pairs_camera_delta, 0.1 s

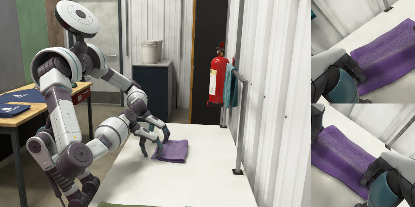R -23 282 1563, 9 96 25, 99 -5 -15, 44, tips 21 26 153, 30 90 154, 6 90 154. L 21 233 1750, 8 97 25, -99 4 14, 43, tips 21 -27 153, 30 -90 154, 6 -90 154. Base. Camera 1502, 0 -97 -26

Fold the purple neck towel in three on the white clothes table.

R: position x=+2 y=+5 z=+0 rotation rx=-0.1 ry=+0.1 rz=-0.2 grip=-5 thumb thumb_x=+1 thumb_y=+5 thumb_z=+0 index index_x=+0 index_y=-3 index_z=-1 middle middle_x=+0 middle_y=-1 middle_z=+0 | L: position x=+2 y=+5 z=+1 grip=-4 thumb thumb_x=+0 thumb_y=-4 thumb_z=+0 index index_x=+0 index_y=+3 index_z=+0 middle middle_x=+0 middle_y=+2 middle_z=-1 | base forward=+0 left=+0 turn_left=+0.0
